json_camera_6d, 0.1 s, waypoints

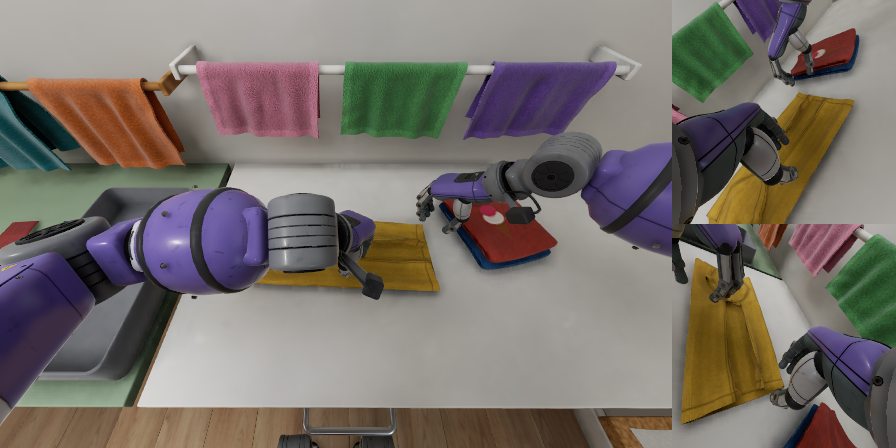R 209 -5 511, 0 62 79, -72 -55 43, 36, tips 15 21 124, 21 72 125, 4 72 125, -13 73 121. L 32 66 447, 0 62 78, -51 67 -54, 36, tips 15 -21 125, 21 -72 126, 4 -72 125, -12 -73 122. Base. Head 0 52. Camera 1288, 0 -62 -78
{"right": {"position": [0.209, -0.005, 0.511], "rotation": [-0.695, 0.566, -0.444, -0.719, -0.546, 0.430], "gripper": 0.036, "thumb": [0.015, 0.021, 0.124], "index": [0.021, 0.072, 0.125], "middle": [0.004, 0.072, 0.125], "ring": [-0.013, 0.073, 0.121]}, "left": {"position": [0.032, 0.066, 0.447], "rotation": [0.862, 0.399, -0.313, -0.507, 0.674, -0.537], "gripper": 0.036, "thumb": [0.015, -0.021, 0.125], "index": [0.021, -0.072, 0.126], "middle": [0.004, -0.072, 0.125], "ring": [-0.012, -0.073, 0.122]}, "base": [0.000, 0.000, 0.000], "head": [0.000, 0.902]}

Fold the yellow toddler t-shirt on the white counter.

{"right": {"position": [0.208, -0.008, 0.515], "rotation": [-0.643, 0.602, -0.474, -0.766, -0.506, 0.396], "gripper": 0.036, "thumb": [0.015, 0.021, 0.124], "index": [0.021, 0.073, 0.125], "middle": [0.004, 0.072, 0.125], "ring": [-0.013, 0.073, 0.121]}, "left": {"position": [0.046, 0.068, 0.447], "rotation": [0.812, 0.458, -0.362, -0.583, 0.639, -0.502], "gripper": 0.036, "thumb": [0.015, -0.021, 0.125], "index": [0.021, -0.073, 0.126], "middle": [0.004, -0.071, 0.125], "ring": [-0.012, -0.073, 0.122]}, "base": [-0.001, 0.000, 0.000], "head": [0.000, 0.903]}
